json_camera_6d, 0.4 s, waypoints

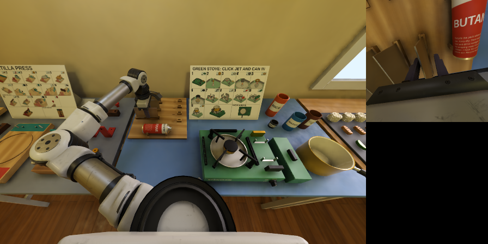R -198 -52 704, 0 64 77, -1 77 -64, 36. Base. Head 0 50. Camera 567, 0 -64 -77
{"arm": {"position": [-0.198, -0.052, 0.704], "rotation": [1.000, 0.007, -0.008, -0.010, 0.768, -0.640], "gripper": 0.036}, "base": [0.000, 0.000, 0.000], "head": [0.001, 0.872]}

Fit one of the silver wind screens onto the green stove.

{"arm": {"position": [-0.198, -0.045, 0.713], "rotation": [1.000, 0.015, -0.008, -0.016, 0.770, -0.638], "gripper": 0.000}, "base": [0.001, 0.000, 0.000], "head": [0.001, 0.872]}
